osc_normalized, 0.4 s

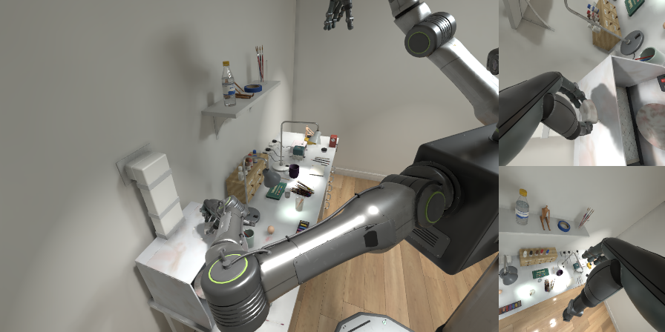R 682 23 1018, 0 0 -100, 100 0 0, 114, tips 18 -13 147, 25 124 148, 5 125 149, -15 125 145, -33 123 122. L 497 683 373, 21 51 -83, -96 25 -9, 39, tips 17 -25 149, 29 -82 150, 8 -83 149, -12 -48 77, -26 -47 70. Camera -192 737 1053, 80 -28 -53, -36 -93 -6

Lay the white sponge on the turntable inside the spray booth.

[0.000, 0.000, 0.000, 0.000, 0.000, 0.000, -1.00, 0.000, 0.000, 0.000, 0.000, 0.000, 0.000, 0.000, 0.000, 0.000, 0.000, 0.000, 0.000, 0.000, 0.000, 0.000, -0.241, -0.261, -0.075, 0.018, 0.004, 0.035, 0.57, 0.000, 0.000, 0.000, 0.000, 0.000, 0.000, 0.000, 0.000, 0.000, 0.000, 0.000, 0.000, 0.000, 0.000, 0.000]
